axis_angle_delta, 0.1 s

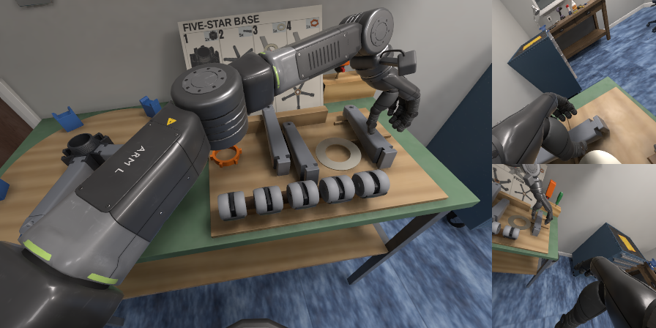R 328 -361 255, 0 0 -100, 100 0 0, 96, tips 15 -12 123, 21 106 124, 4 106 125, -13 107 122, -28 104 102. L 638 -112 98, -14 -6 -99, -49 87 1, 52, tips 15 -13 125, 21 -80 126, 4 -81 125, -12 -81 121, -27 -82 109. Base. Head 22 39. Camera 162 29 430, 60 29 -74, 36 -93 -7

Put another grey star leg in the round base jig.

right position: 0.0 0.0 0.0; rotation: -0.54 -0.84 0.06 0.1
left position: 0.0 0.0 -0.1; gripper: 5.2; thumb: 0.0 0.0 0.0; index: 0.0 0.0 0.0; middle: 0.0 0.0 0.0; ring: 0.0 0.0 0.0; little: 0.0 0.0 0.0
base: 0.0 0.0 0.0
